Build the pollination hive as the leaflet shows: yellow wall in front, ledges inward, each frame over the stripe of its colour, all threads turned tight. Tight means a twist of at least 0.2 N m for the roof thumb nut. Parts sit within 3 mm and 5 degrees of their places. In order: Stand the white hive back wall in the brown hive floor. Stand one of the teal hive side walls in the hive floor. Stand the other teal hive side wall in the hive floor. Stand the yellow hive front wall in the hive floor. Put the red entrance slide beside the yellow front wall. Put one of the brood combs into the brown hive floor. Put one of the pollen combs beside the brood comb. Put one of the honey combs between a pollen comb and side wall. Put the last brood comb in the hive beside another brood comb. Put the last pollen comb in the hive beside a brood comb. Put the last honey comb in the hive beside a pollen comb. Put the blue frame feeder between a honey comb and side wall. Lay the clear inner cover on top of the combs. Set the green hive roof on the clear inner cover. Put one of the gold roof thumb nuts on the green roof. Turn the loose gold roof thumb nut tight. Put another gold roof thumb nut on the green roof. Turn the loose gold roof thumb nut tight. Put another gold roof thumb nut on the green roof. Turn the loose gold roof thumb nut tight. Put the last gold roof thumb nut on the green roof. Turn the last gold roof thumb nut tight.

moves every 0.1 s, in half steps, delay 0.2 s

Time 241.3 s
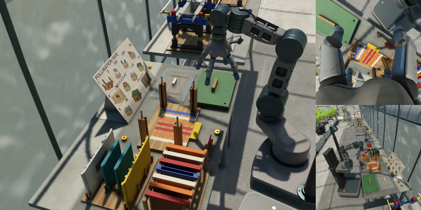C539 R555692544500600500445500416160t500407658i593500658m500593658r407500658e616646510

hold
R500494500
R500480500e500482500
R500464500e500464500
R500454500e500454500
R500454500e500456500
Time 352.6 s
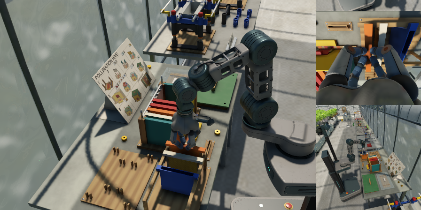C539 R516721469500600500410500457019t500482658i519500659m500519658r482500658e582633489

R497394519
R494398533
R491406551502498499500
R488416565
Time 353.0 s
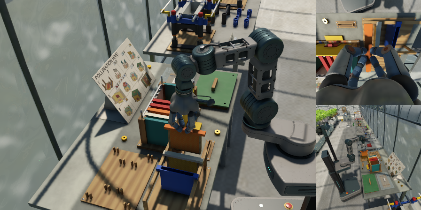C539 R515699472500600500410499456019t500482658i519500659m500519658r482500658e585633489

R485430580500498500500
R484444593500498500500
R482458600
R480470605502498499500
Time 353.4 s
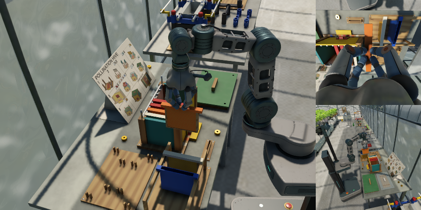C539 R512682486500600500411499455019t500482658i519500659m500519658r482500658e582633493

R480478605
R481482607500498500500
R484492608
R484504608
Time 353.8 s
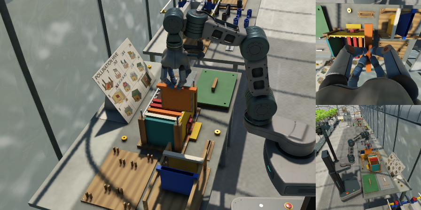C539 R508676508500600500411500454019t500482658i519500659m500519658r482500658e574635500

R485518606503502501500
R487530600
R490544593502504499500
R491552579500504500500
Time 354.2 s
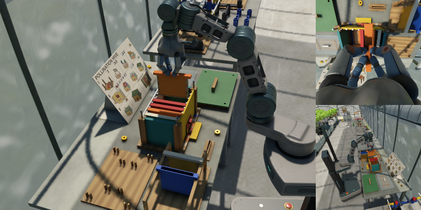C539 R505678531500600500411500454019t500482658i519500659m500519658r482500658e568639510

R493548552
R498538527
R499522507
hold
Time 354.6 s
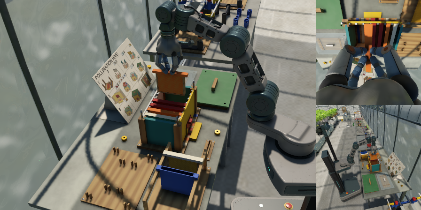C539 R504688546500600499410500456019t500482658i519500659m500519658r482500658e566642516

hold
R502498499
hold
hold
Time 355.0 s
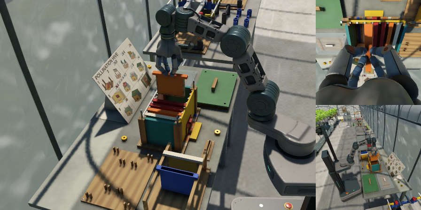C539 R503690546500600500410500456019t500482658i519500659m500519658r482500658e567642516

R500512500
R500530500
R500552500e516498507
R500570500e516498507
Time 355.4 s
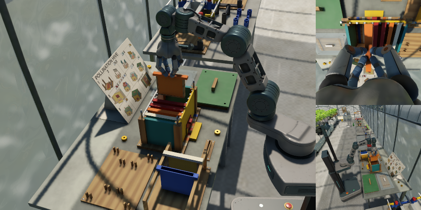C539 R503693546500600500410500456019t500482658i519500659m500519658r482500658e567641516

R503580501e510498504
R499582498e506500504
R499578498
R503570501
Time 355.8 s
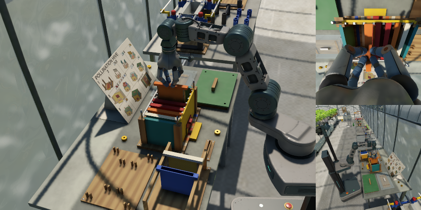C539 R503709546500600500410500456019t500482658i519500659m500519658r482500658e569641517

R502552499
R501536497i456500465
R500524500t500523485i466500475m500466476r532500477
R500516500t500507494i487500491m500487491r511500492
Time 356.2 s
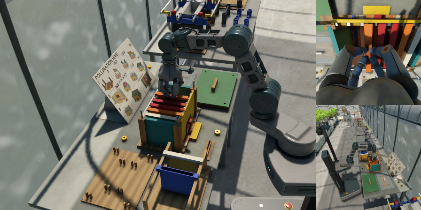C539 R504721546500600500410500456019t500482658i519500659m500519658r482500658e568642518

R500508500t500495499i504500498m500504498r495500499
Rt500493500i507500499m500506499r493500500
R501500502t500492501i508500500m500507500r492500501
Rt500495501i506500501m500505501
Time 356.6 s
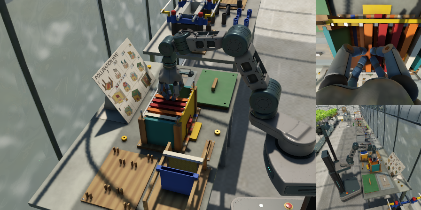C539 R504724546500600500410500456024t500478657i521500657m500521656r479500657e568642518

R500500500t500499500i502500500r498500500
Ri499500500
Ri499500500r501500500
R501500497
hold
Rm500499500
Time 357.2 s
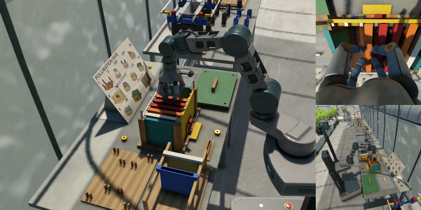C539 R504724546500600500410500456033t500474657i525500657m500526657r474500657e568642518

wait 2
R500482500t500497500i504500500m500504500r497500500
R498460496
R501442476r497500500
R504434451
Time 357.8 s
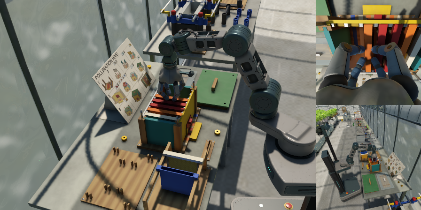C539 R504721546500600500410500456035t500473657i527500657m500527657r473500658e569642517

R505440422500498500500
R506452403500496500500
R506470392
R507482389499496498500
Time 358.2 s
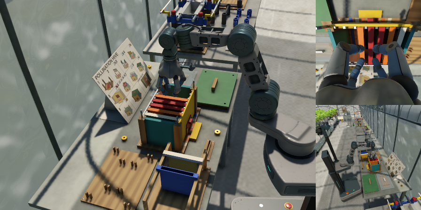C539 R505709534500600500411500455039t500471657i529500657m500529657r471500658e574637509

R509494389
R509502389500498500500
R510508388500498500500
R510510388
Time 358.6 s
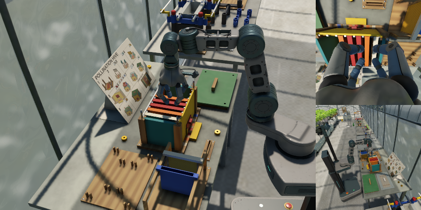C539 R506705510500600500412500453039t500471657i529500657m500529657r471500658e578635500

R511516390e504498472
R512522391
R513532395497504499500
R514540397
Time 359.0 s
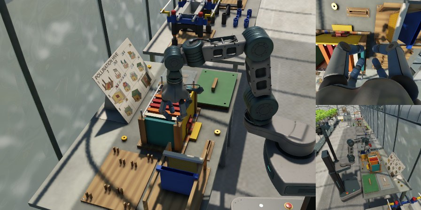C539 R508708486500600501412500453039t500471657i529500657m500529657r471500658e580634493

R515552405500504500500
R514558419
R508552445498502501500
R504542472
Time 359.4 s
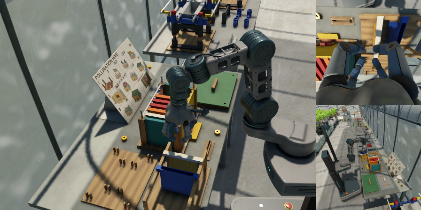C539 R511718465500600501411501455039t500471657i529500657m500529657r471500658e577634485

R503522490
R501508497
hold
hold
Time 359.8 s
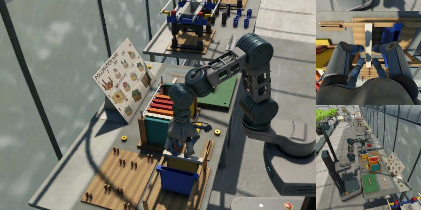C539 R512725459500600500410500456039t500471657i529500657m500529657r471500658e575634484

hold
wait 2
R499498503
hold
hold
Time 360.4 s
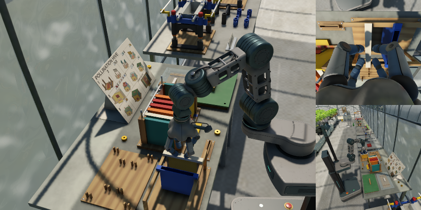C539 R512725459500600500410500456039t500471657i529500657m500529657r471500658e575634484

hold
R502512499
R502524499t500506500i495500500m500495500r506500500
R502530499t500512500i489500500m500489500r512500500
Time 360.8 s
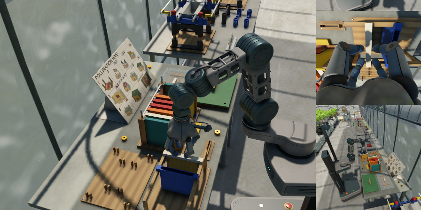C539 R512726460500600500410500456039t500471657i529500657m500529657r471500658e575635484

R502528499500502500500t500512500i489500500m500489500r512500500
R502518499t500512500i488500500m500488500r512500500
Rt500505500i495500500m500495500r506500500
R500508500t500502499i497500499m500499499r507500499
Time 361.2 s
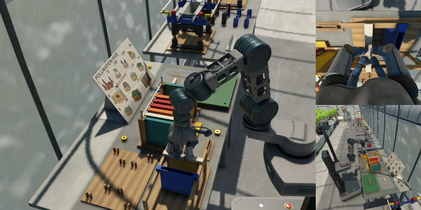C539 R513730459500600500410500457020t500482658i520500658m500520658r481500658e573635483

Rt500513493i482500490m500482490r518500490
R500506500t500523486i467500479m500467479r532500478
R500492500t500531479i456500467m500456467r543500465
R500470500i456500466r543500465
R500432500
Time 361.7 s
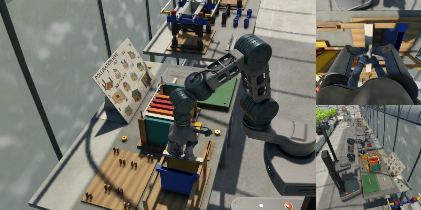C539 R513730460500600500410500457019t500482658i520500658m500520658r483500659e574635483

R500404500
R500394504
R499392513
R497394529
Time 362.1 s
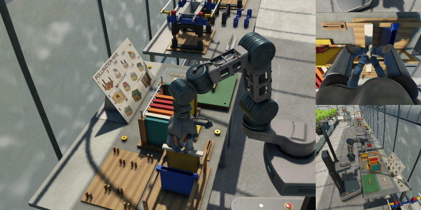C539 R513715459500600500410500457019t500482658i520500658m500520658r483500659e579634485

R495400547
R494412565
R492424581
R490438593
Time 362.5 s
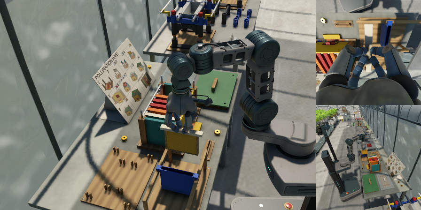C539 R512694467500600500410500456019t500482658i520500658m500520658r483500659e581633487

R491450599
R490462603
R490470608
R488478609
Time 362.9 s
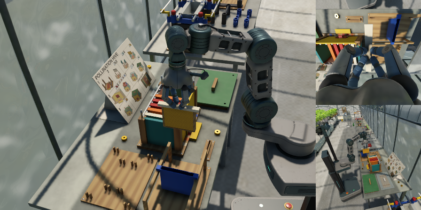C539 R510681486500600499410500456019t500482658i520500658m500520658r483500659e579634492

R489482610
R489484610502498499500
R491486610
R491492610
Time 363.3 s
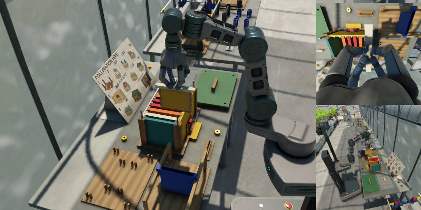C539 R508676510500600499410500456019t500482658i520500658m500520658r483500659e574636500

R493500609
R494514608
R495530604
R499546593501502502500
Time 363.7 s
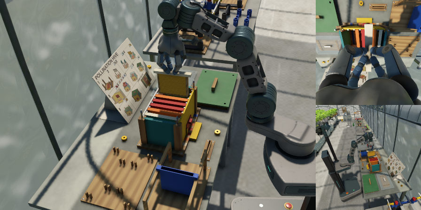C539 R506675533501600500410500455019t500482658i520500658m500520658r483500659e567640511

R502556579e507512545
R505552554
R504540531
R500520511
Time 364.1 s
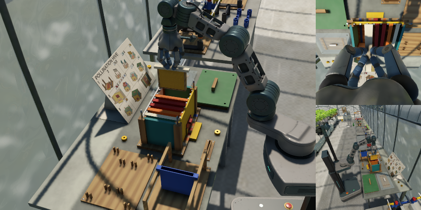C539 R506686552500600500410500456019t500482658i520500658m500520658r483500659e567643520

R501506502
R500500500
hold
hold
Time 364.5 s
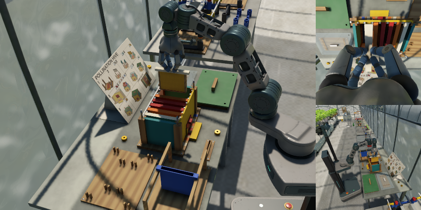C539 R506690554500600500410500456019t500482658i520500658m500520658r483500659e568643521

hold
R500514500
R500530500
R502552499
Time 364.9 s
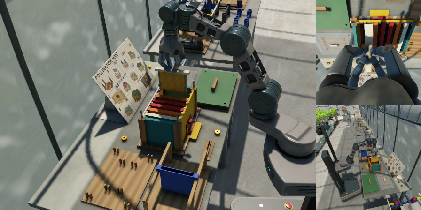C539 R506690554500600500410500456019t500482658i520500658m500520658r483500659e568643521

R502568499
R502580499
R500582500
R500580500
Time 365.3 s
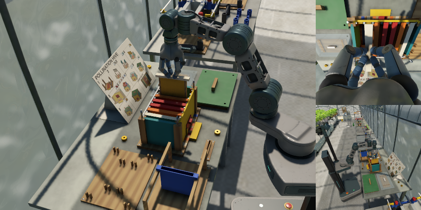C539 R506702554500600500410500456019t500482658i520500658m500520658r483500659e570642521

R500572500
R503552501
R502534499i457500467m500457467r542500466
R500522500t500522486i466500477m500466477r533500476
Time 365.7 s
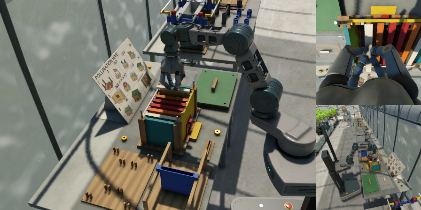C539 R506719554500600500410500456019t500482658i520500658m500520658r483500659e570643522

R502522499t500506494i487500491m500487492r511500491
R500520500t500493499i503500498m500503499r494500498
Rt500492500i506500499m500505500r492500500
Rt500491501m500506500r491500500
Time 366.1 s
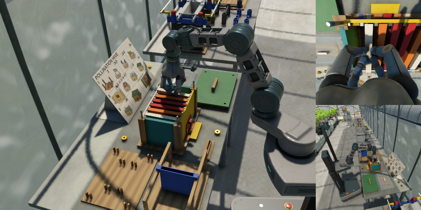C539 R507723554498600500410499456019t500482657i520500658m500520657r482500657e570643522

Rt500496501i506500501m500507501r493500501
Ri502500501m500503501r498500501
R499496498t500497500i504500500m500504500r497500500
R499480498i503500500r498500500
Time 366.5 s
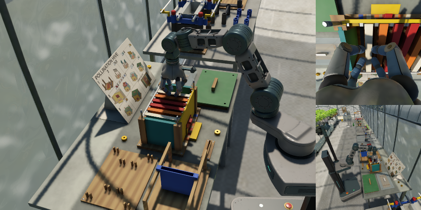C539 R506724554500600500410500456034t500474657i526500657m500526657r474500657e569643522

R500462496m500502500
R499444477500502500500
R495436450500504500500
R492440421500504500500
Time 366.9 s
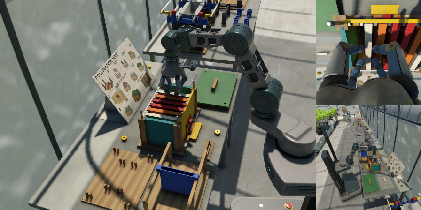C539 R507719554500600500410500456039t500471657i529500657m500529657r472500657e571642520

R490454402499506498500
R491466393499506498500
R492476391
R496484389e512490461
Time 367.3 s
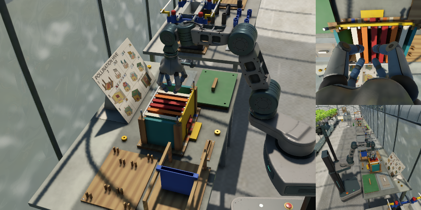C539 R505707536500600500408500460039t500471657i529500657m500529657r471500657e573638510

R498490389500498500500e511492463
R498498389500492500500
R497506387499490498500
R500516388497492499500
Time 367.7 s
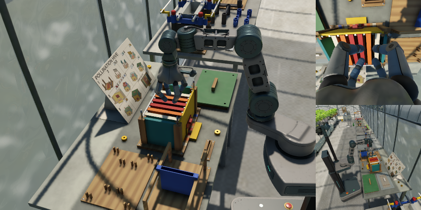C539 R504704513500600501408500460039t500471657i529500657m500529657r471500657e576636501

R503524391498494501500
R504528393
R503530391
R504534393
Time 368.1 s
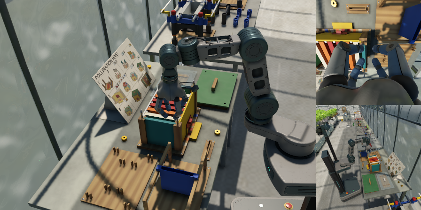C539 R504708489500600500411500455039t500471657i529500657m500529657r471500657e575635493

R504536394500502500500
R504536394
R502536393
R503536397
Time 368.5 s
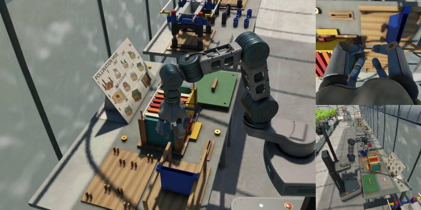C539 R505715466500600501410500456039t500471657i529500657m500529657r471500657e572635484

R505536405498502501500
R503530428
R500524452
R500512478
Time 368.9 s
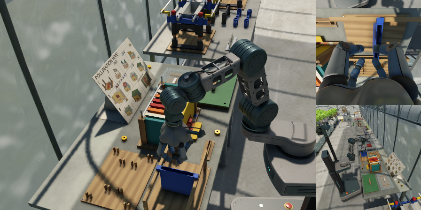C539 R505723445500600501410500456039t500471657i529500657m500529657r471500657e567637474

R501504493
hold
hold
R499512503
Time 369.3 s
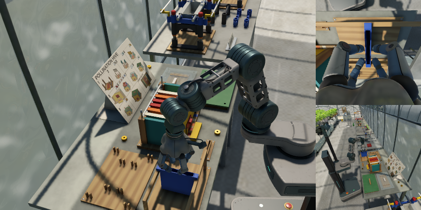C539 R506725440500600500410500457039t500471657i529500657m500529657r471500657e566637473

R501524502t500505500i495500500m500494500r505500500
R501530502t500511500i489500500m500488500r511500500
R500526500500498500500t500512500i489500500m500488500r511500500
R500516500t500512500i488500500m500488500r512500500
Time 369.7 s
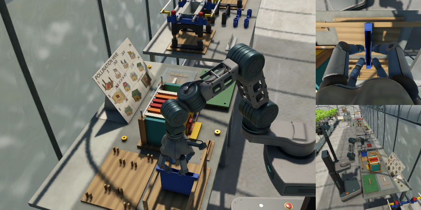C539 R506729441500600500410500457035t500473657i527500657m500527658r473500657e565638472

Rt500505498i493500497m500492497r507500497
Rt500516491i476500487m500475486r524500487
Rt500525483i462500473m500461472r537500473
R502506499t500530480i457500467m500456466r543500467
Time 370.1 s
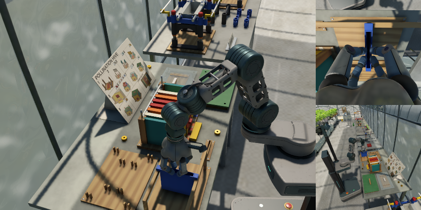C539 R506730441499600500410499456019t500481658i520500658m500519658r481500658e565638472

R500490500
R500468500
R500434500
R501408502
R500394506e517492515
